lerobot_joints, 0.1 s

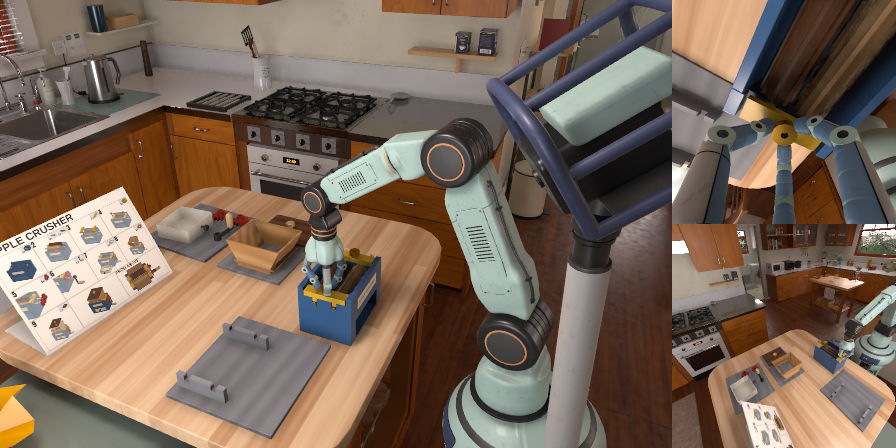R joints 25 14 108 2 54 168, 402 -186 1073, -1 -1 -100, -97 23 1, 25, tips 0 -21 146, 18 11 146, -17 10 146. Torso joints 307. Base. Camera 194 823 1845, 15 -85 -50, -99 -17 -1
{"j1.pos": 24.8, "j2.pos": 13.6, "j3.pos": 107.5, "j4.pos": 2.3, "j5.pos": 54.1, "j6.pos": 167.5, "grip.pos": 18, "thumb_x.pos": 0.0, "thumb_y.pos": -20.8, "thumb_z.pos": 146.3, "index_x.pos": 18.3, "index_y.pos": 10.5, "index_z.pos": 146.3, "middle_x.pos": -17.1, "middle_y.pos": 10.2, "middle_z.pos": 145.6, "t1.pos": 306.6, "forward.pos": 0.0, "left.pos": 0.0, "turn_left.pos": 0.0}

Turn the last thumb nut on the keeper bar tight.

{"j1.pos": 24.8, "j2.pos": 13.5, "j3.pos": 107.6, "j4.pos": 2.3, "j5.pos": 54.0, "j6.pos": 158.1, "grip.pos": 22, "thumb_x.pos": 0.0, "thumb_y.pos": -24.8, "thumb_z.pos": 146.3, "index_x.pos": 20.8, "index_y.pos": 12.1, "index_z.pos": 146.0, "middle_x.pos": -19.4, "middle_y.pos": 12.0, "middle_z.pos": 145.3, "t1.pos": 306.6, "forward.pos": 0.0, "left.pos": 0.0, "turn_left.pos": 0.0}
